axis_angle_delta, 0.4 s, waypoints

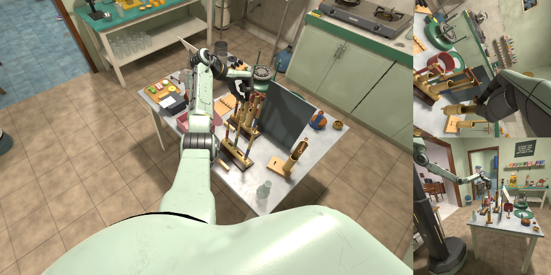R 480 -577 353, -52 -9 -85, -7 -99 15, 0, tips 20 46 148, 22 67 150, 8 54 76, -13 52 68. Base. Head -39 55. Camera 86 -45 974, 45 -36 -82, -63 -78 0

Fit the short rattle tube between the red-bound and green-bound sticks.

position: -0.3 6.0 -1.1; rotation: 0.39 0.02 0.92 4.4; thumb: 0.3 1.4 -0.4; index: 0.2 -1.4 -0.5; middle: 0.0 -0.1 0.0; ring: 0.0 0.0 0.0
base: 0.0 0.0 0.0
